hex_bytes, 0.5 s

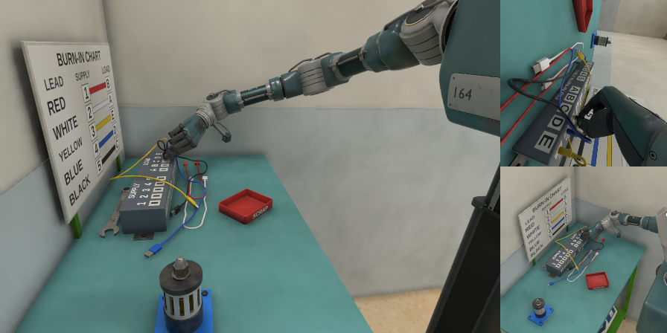R -226 292 769, -82 53 -23, 26 -2 -97, 0, tips 14 40 123, 16 55 125, 7 45 63, -10 43 56, -22 42 51. Base. Camera 1194, 2 39 92, 100 -4 0

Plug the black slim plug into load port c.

83B7FB810800800800FFF8008008008007F37F3800800800800800800800800800800800800
